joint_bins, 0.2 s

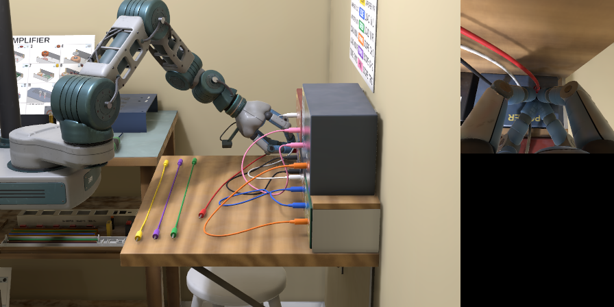R joints 35 -96 47 96 43 2 -5, 646 245 49, 80 4 -60, 37 75 54, 5, tips 0 -15 155, 13 0 155, 0 9 154, -8 0 153. Torso joints 551. Base. Camera 568 -1697 604, -4 96 -29, 100 4 -2

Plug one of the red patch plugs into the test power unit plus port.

128 126 127 130 129 128 130 37 128 114 134 148 128 138 128 148 138 108 128 137 128 128 128 128
